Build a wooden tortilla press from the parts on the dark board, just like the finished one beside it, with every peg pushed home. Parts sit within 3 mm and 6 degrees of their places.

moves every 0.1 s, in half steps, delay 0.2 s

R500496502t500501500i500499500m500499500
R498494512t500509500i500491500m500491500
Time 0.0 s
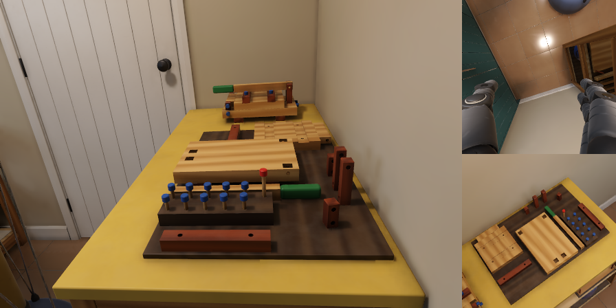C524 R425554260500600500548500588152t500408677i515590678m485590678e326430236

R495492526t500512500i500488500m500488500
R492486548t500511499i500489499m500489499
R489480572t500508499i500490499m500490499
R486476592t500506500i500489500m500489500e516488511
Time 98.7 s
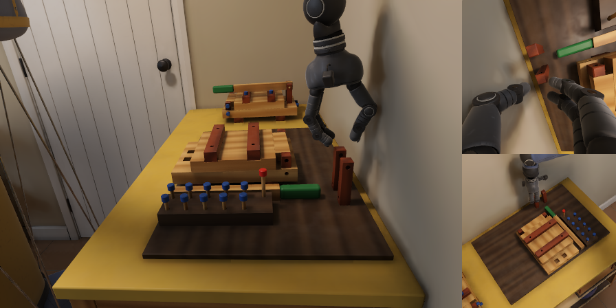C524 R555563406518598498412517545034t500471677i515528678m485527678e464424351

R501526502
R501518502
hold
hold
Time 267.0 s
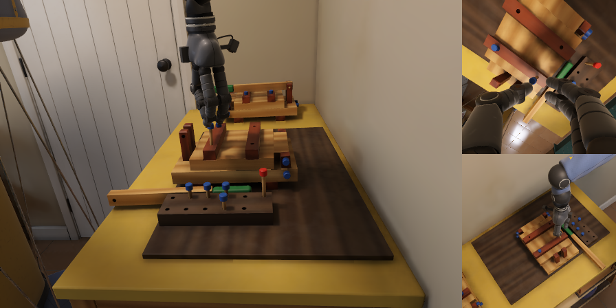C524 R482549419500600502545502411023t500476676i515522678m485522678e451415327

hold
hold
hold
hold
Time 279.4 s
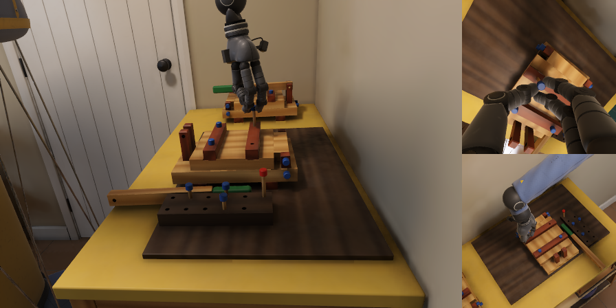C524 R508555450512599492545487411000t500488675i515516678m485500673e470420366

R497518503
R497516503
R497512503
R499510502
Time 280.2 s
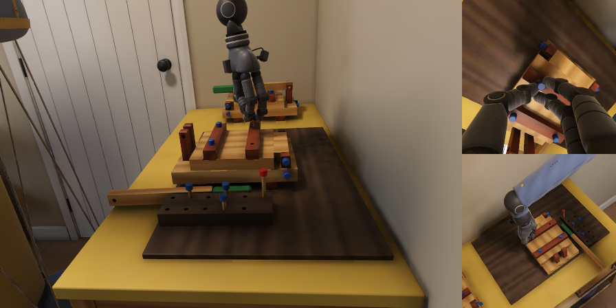C524 R508561450512599492545487411000t500488675i515516678m485500673e470423367

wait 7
Rt500508497i500487495m500497499
R496498501t500501500i500499500m500499500
Rt500499500i500501500m500502500
R499496502t500497500i500502500m500503500
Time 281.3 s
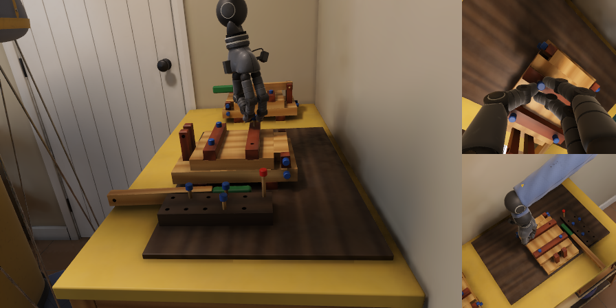C524 R508561450512599492545487411000t500488676i515517678m485500674e470424367

R499484502t500496500i500503500m500504500
R499470502t500492500i500507499m500514502
R501464498505494505500t500492500m500516503
R507466494511486512500i500502499m500514503e489480466
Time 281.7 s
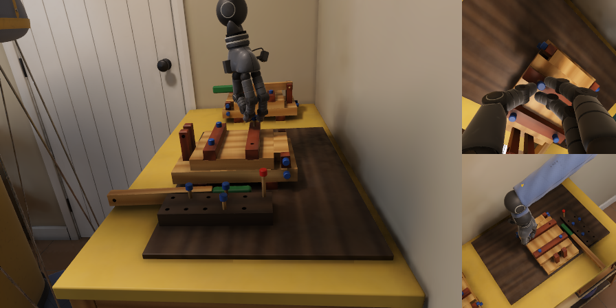C524 R508558450512599492544487411009t500482676i515521679m485506674e470422366

R517480485520476522500i500499500m500509502
R527496483527464532500
R530508480530462536500m500503501
R527510485528466530500
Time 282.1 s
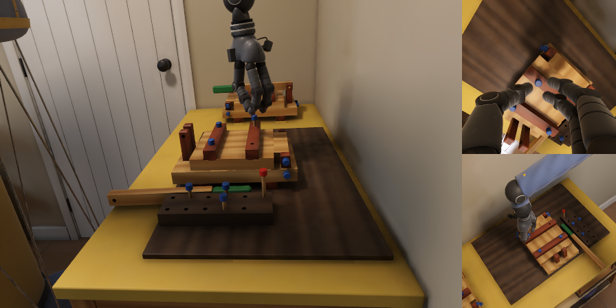C524 R510554448501600503557502418022t500477676i515523678m485520677e467420358

R516508490520478520500
R506504499510490508500m500501500
R499502502
hold
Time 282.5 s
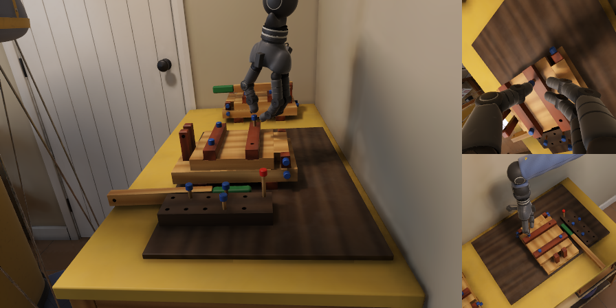C524 R515557446480596519570528434023t500477676i515523678m485522678e467423357

hold
hold
R498498501
hold
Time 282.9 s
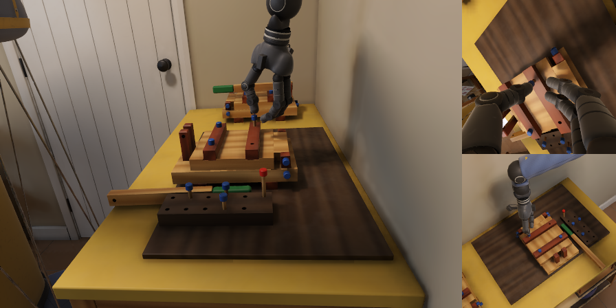C524 R515557445480596519570528434023t500477676i515523678m485522678e466423357

R496500501
R496504501
R497506503
R499508502
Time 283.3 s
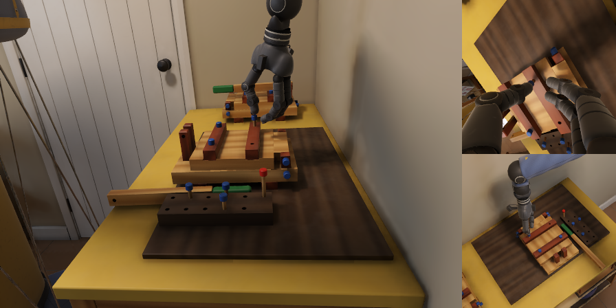C524 R515558445480596519570528434024t500476676i515523678m485522678e466424357

R498512501t500500501
R498514501
R496516501
R496516501t500503500
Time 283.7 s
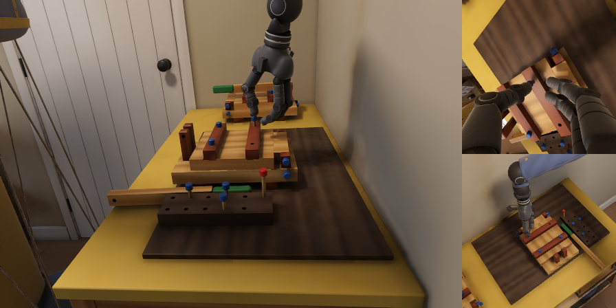C524 R515559446480596520570528434026t500474677i515523678m485522678e467425358

R498516501498500499500
R498516501t500504499
R496516501
R496514501t500504499
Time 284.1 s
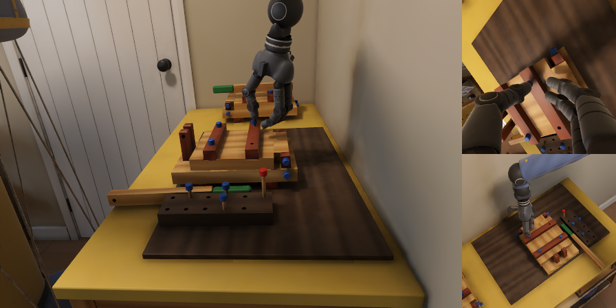C524 R515562446479596519570529434025t500475677i515523678m485522678e467426359

R496512501
Rt500504500
R496512501
Rt500504500
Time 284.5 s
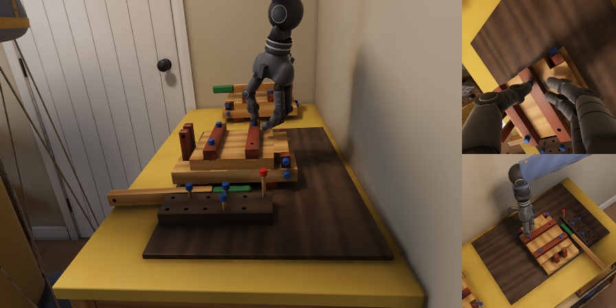C524 R515562446479596520570529434025t500475677i515523678m485522678e467427359

Rt500505500
R496508501
R496500501
R493490496495506495500t500505499
R488476485495514495500
R477468467494528493500t500501499
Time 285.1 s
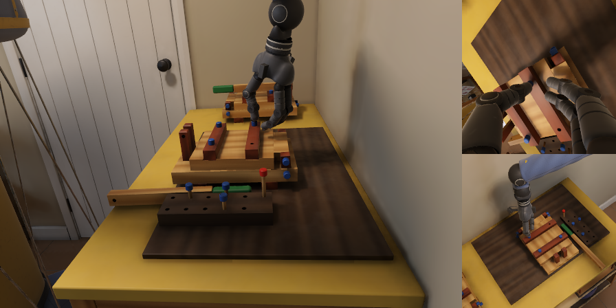C524 R515562446479596520570529434024t500476677i515523678m485522678e467426358

R465472443492544492500t500497500
R456486425489558490500
R451494416487566491500
R453496413486568493500
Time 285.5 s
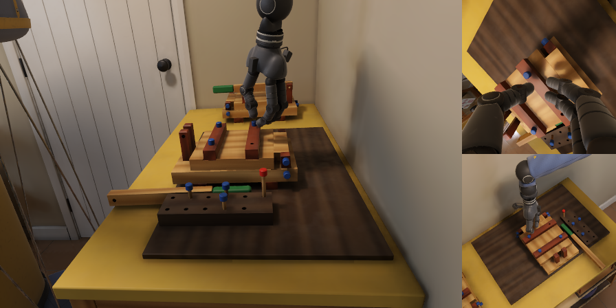C524 R509557434491598518547520414023t500477676i515523678m485522678e458425340

R453498413484568496500e453504431
R453500415485570498500e458500443
R453500415483570498500
R454510417482570501500
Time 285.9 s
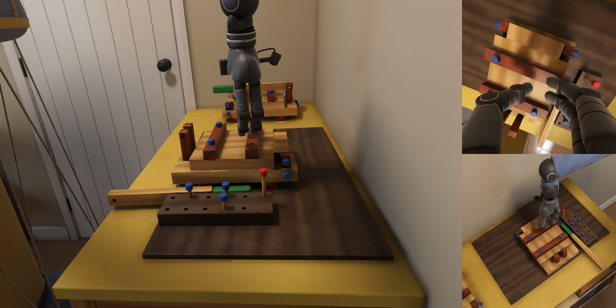C524 R500557415502600509499509400023t500477676i515523678m485522678e448425324

R461524429483570505500
R469544442485570506500
R479560458485566506500e511534518
R484562471487554505500e517534527
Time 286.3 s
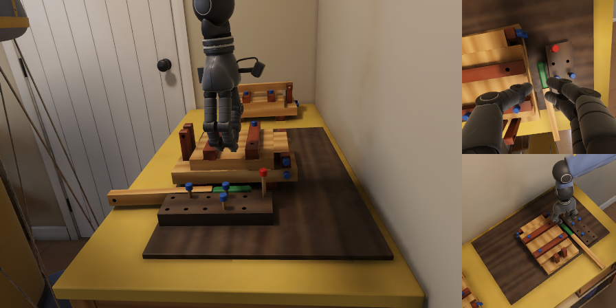C524 R492561400502600497454498411023t500477676i515523678m485522678e443429318

R490544484491536504500
R490524492495520503500
R495506497
hold
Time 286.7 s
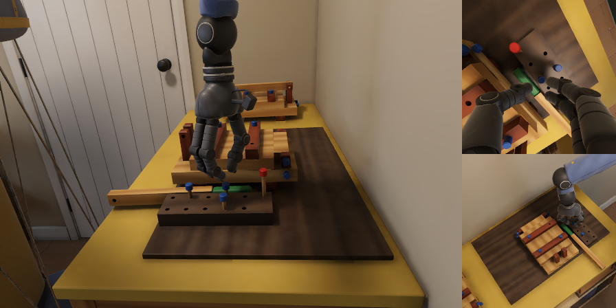C524 R489573393496599490427490432023t500477676i515523678m485522678e445434322

hold
hold
hold
hold
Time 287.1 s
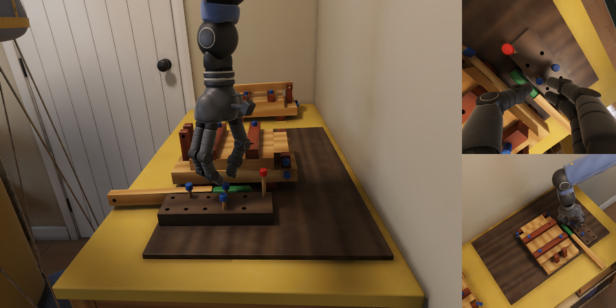C524 R489573393495599489426489434023t500477676i515523678m485522678e445434322

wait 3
R496504501499502498500
R496510501
R496516499501502498500
R496518501501502498500
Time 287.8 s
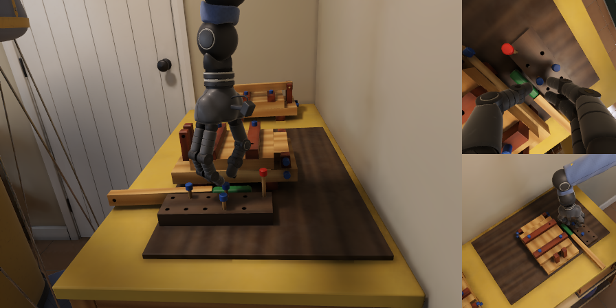C524 R489575393496599489425490434023t500477676i515523678m485522678e445435323

R496516501501502498500
R499508502
R498502501
hold
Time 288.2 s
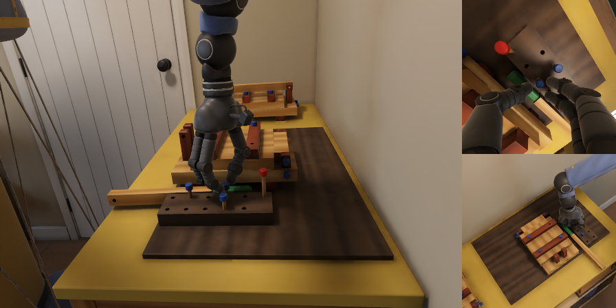C524 R489578393497599490425491435023t500477676i515523678m485522678e445437322

hold
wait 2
R499498502t500505500i500495500m500495500
hold
Rt500505500i500495500
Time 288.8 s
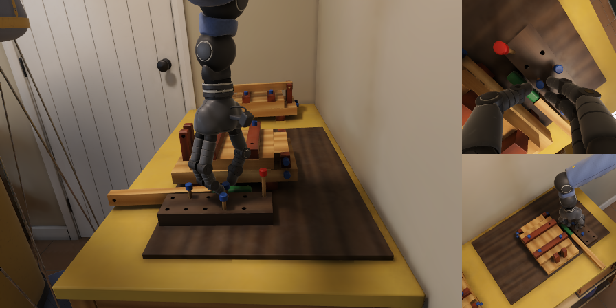C524 R489579393497599490425491435019t500479676i515521678m485520678e445437322

R496498501t500505500i500495500m500495500
Rt500505500i500495500m500495500
Rt500505500i500495500m500495500
Rt500499500i500500499m500495500
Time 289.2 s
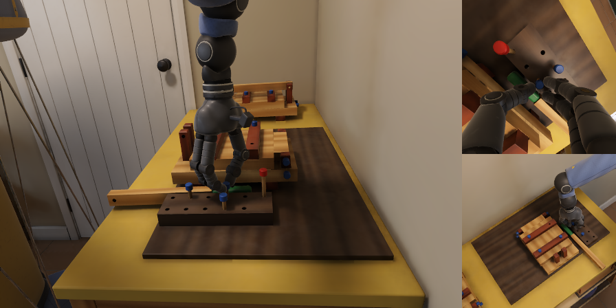C524 R489579393497599490425491435009t500484677i515516678m485515678e445437322

Ri500500499m500495500
Rm500495500
R499496502t500505498i500497499m500498499
R499488502t500514495i500490497m500493497
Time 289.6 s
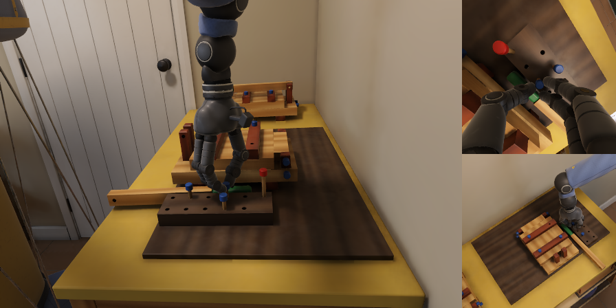C524 R489579393497599490425491435008t500483677i515517678m485509678e445437322

R498478501t500521491i500484494m500488494
R498460501t500520490i500480492m500487493
R499442504500498500500t500518491i500478491m500490495
R503420510498492501500i500477490
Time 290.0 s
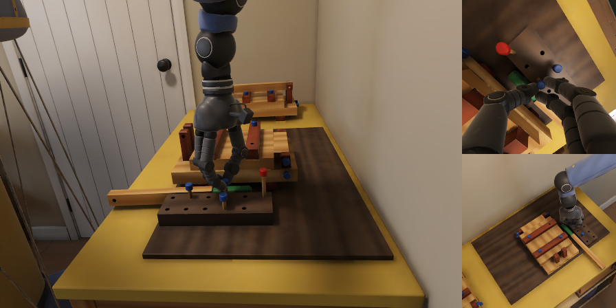C524 R489575393497599490425491435000t500489675i515517678m485501674e444435321

R506404515496488501500t500516492i500484494e509452504
R513400526496484501500t500515492m500490496e519446516
R520410536497482503500t500496503i500505504m500505504e525452526
R516446531497488503500t500498503i500503504
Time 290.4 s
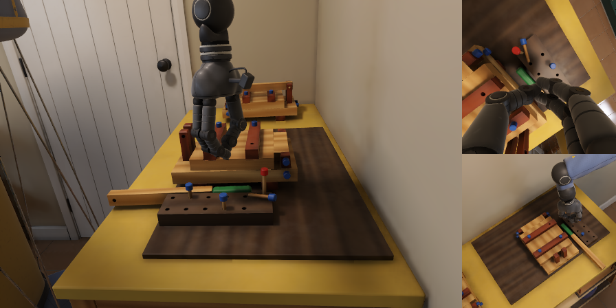C524 R490557395498599489430491429000t500493673i515504674m485502674e445425321

R505480513
R498498501t500506497i500496498m500496498
Rt500514493i500489495m500489495
Rt500505498i500497499m500497499
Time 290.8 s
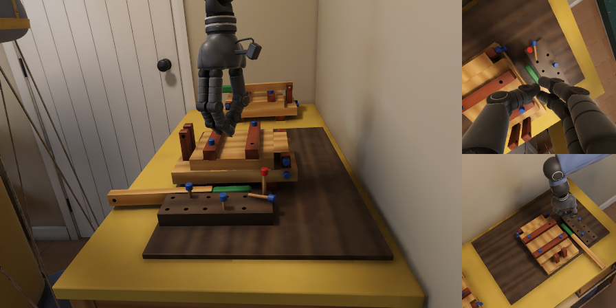C524 R493550399497599487434489426000t500492676i515507678m485506677e448422324

R497496503t500479508i500521507m500519505
R497496505t500445510i500547509m500556509
Rt500431505i500574502m500566505
Rt500443496i500556498m500562496
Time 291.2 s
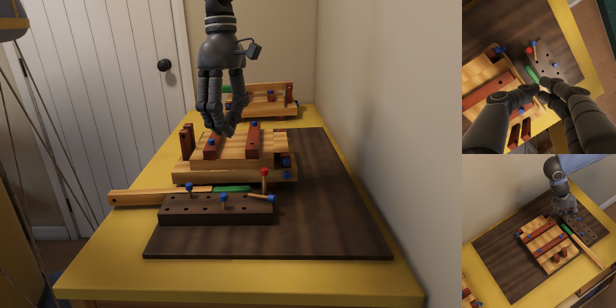C524 R493550399497599487434489426033t500471683i515526684m485526684e448422324

Rt500468493i500532495
Rt500483494i500518494m500520494
Rt500490496
Rt500496498i500506497m500502498
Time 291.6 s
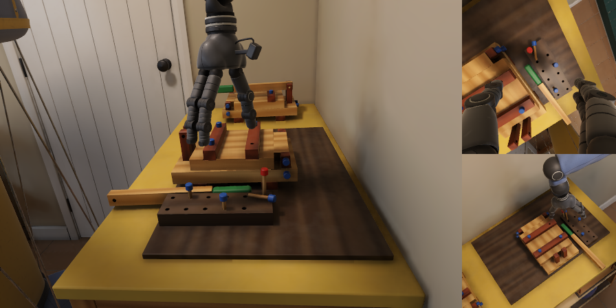C524 R493550399497599487434489426149t500413679i515583681m485586680e448422324

R498496501500504500500t500508499i500493499m500492499
R500496500500512500500t500511499i500489499m500489499e503492503
R503498497502524499500t500511499i500490499m500490499e505480505
R507496496501534498500t500509499i500490499m500489499
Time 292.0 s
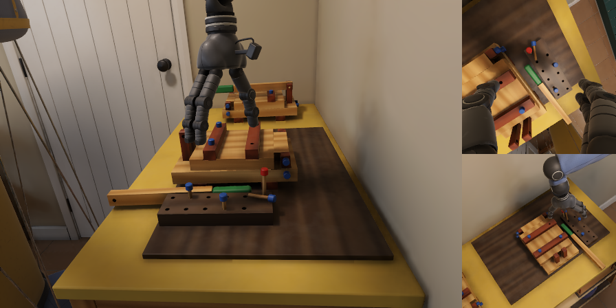C524 R493550399497599487431489428141t500417677i515580679m485581679e448421324

R508496492501542498500t500507500i500488500m500488500
R508496492502548499500t500506500i500488500m500487500
R508498492502550499500t500506500i500487500m500487500e497508495
R510498491502550499500t500507500i500488500m500487500e497506495
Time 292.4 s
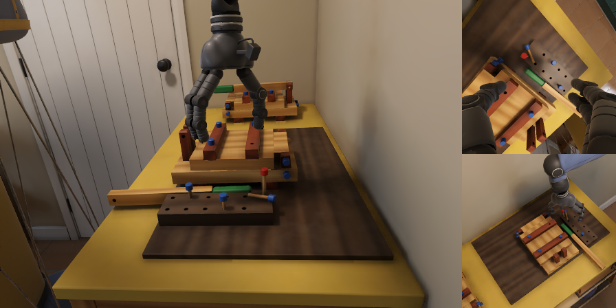C524 R495550397494599491410490456114t500428677i515565678m485564678e447420323

R508496492502550499500t500508500i500488500m500487500
R508496492501550498500t500509500i500488500m500487499
R508498492499550498500t500509500i500488495m500488493
R508498492501550498500t500510500i500488490m500488488
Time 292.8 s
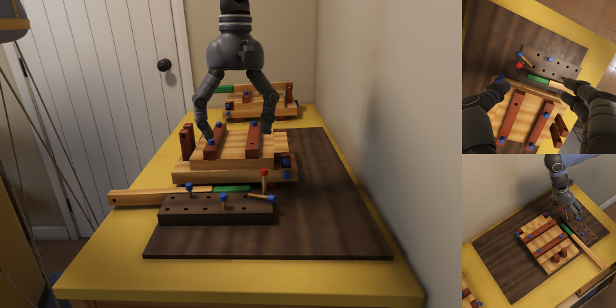C524 R498550395492599494401491492088t500438677i515550678m485548677e446421321

R509496494501550498500t500510500i500486484m500487485
R508496492499550498500t500510499i500488487m500489489
R508496492499548498500t500511492i500490493m500490494e494506493
R508498492501548498500t500512487i500491498m500491498e491508490
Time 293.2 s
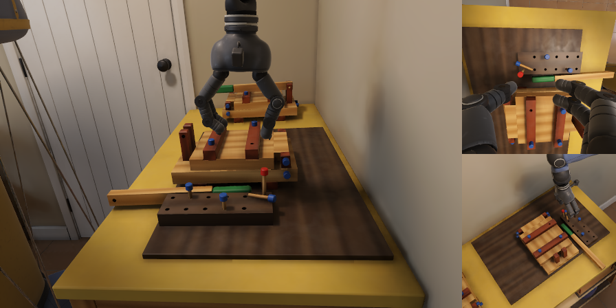C524 R500550393491600497404492525061t500449677i515533662m485533662e444424319

R510496491501550498500t500512484i500494499m500495499e491508490
R510498491499550498500t500511489i500495500m500496500
R509496494499550496500t500509495
R507498494499550496500t500507499
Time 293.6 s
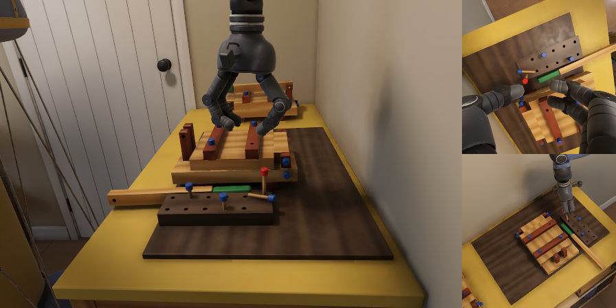C524 R502550391492600500419493559037t500465660i515525660m485525660e442425317

R508496492499550498500t500505500
R508496492499550498500t500505500
R508496492499550498500
R509498494499550498500e492506492
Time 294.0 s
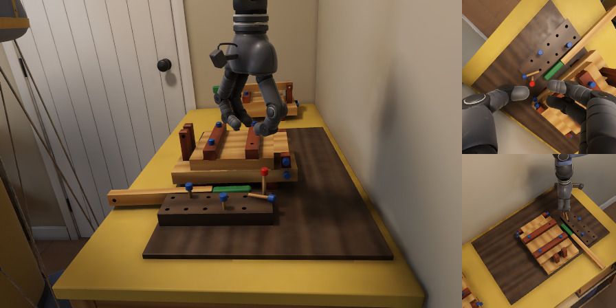C524 R505550389494600502447495584028t500473659i515523660m485524660e439427314

R509498494499550498500e497504497
R509496494498548499500
R508496492498550499500
R508496492498550499500
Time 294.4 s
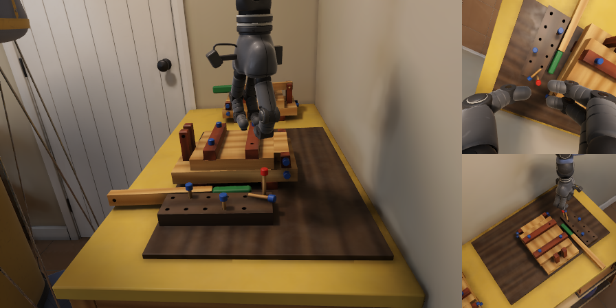C524 R507550387496600503481496598026t500475659i515523660m485524660e438428313

R508496492499550498500
R506498492498550499500
R508498492498550499500
R511496495498548499500e503502503
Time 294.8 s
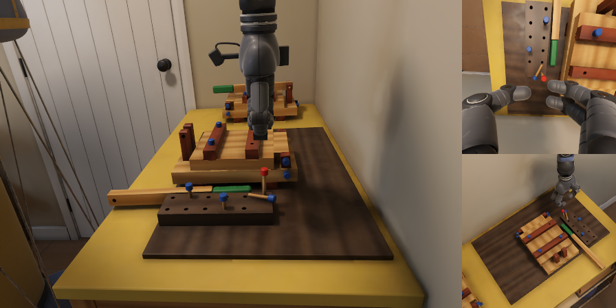C524 R509550385498600503519498598026t500475659i515523660m485524660e437430312

R509496494498550499500
R509494494498550499500
R508496492498550501500
R508498492498550501500
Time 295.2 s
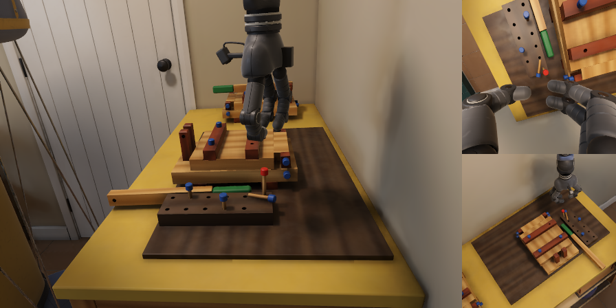C524 R512550383500600501553499585026t500475659i515523660m485524660e437431312

R507506494498544501500
R505516495498538501500
R503534497500526500500
R502554499499514498500e507524513
